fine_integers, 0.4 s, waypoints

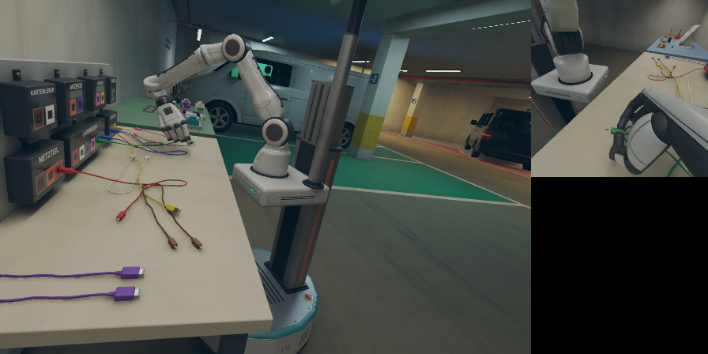R 344 -265 887, -51 2 -86, 9 100 -3, 0, tips 25 52 154, 27 80 156, 9 63 89, -14 59 79, -31 59 72. Base. Camera 681 969 1210, -50 -80 -31, -86 47 18
34367,-26451,88714,-1339,-26062,115,0,2516,5195,15367,2677,7987,15582,929,6323,8869,-1413,5947,7930,-3111,5927,7194,0,0,0

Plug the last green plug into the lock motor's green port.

39803,-27262,95698,-1311,-27704,2066,14,2592,6181,14923,2802,6990,15035,928,6407,8806,-1506,6183,7905,-3026,5870,7245,4,25,-1
